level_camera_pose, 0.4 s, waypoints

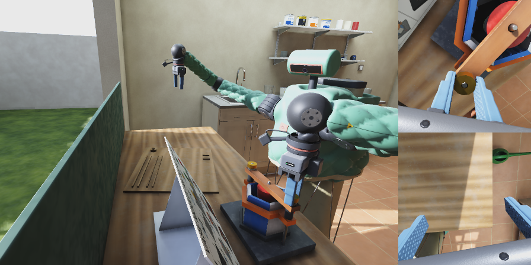R -125 169 1402, 0 100 0, -38 0 92, 110. L 237 311 452, 0 100 0, 70 0 72, 27. Camera 1344, 1 32 95, 100 -3 0
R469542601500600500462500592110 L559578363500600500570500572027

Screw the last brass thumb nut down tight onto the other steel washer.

L559578363500600500600500493000
